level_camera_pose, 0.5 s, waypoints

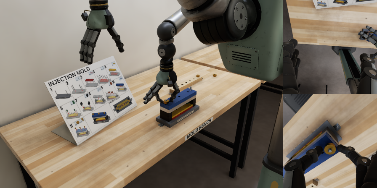R 96 527 988, 0 100 0, -99 0 -15, 30, tips 0 -25 145, 23 102 130, 0 23 147, -23 96 135. L -138 243 813, 0 100 0, 73 0 69, 126, tips 0 76 145, 23 -74 147, 0 -74 147, -23 -74 147. Base. Camera 655, -2 45 89, 100 4 0
R524632497500600500401500485030t500500500i500500500m500500500r500500500 L465561453500600500573500569126t500500500i500500500m500500500r500500500 B500500500

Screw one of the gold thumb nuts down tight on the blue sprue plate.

R525632497501600500466500406031i500500499r500503497 L466561453500600500573500569126
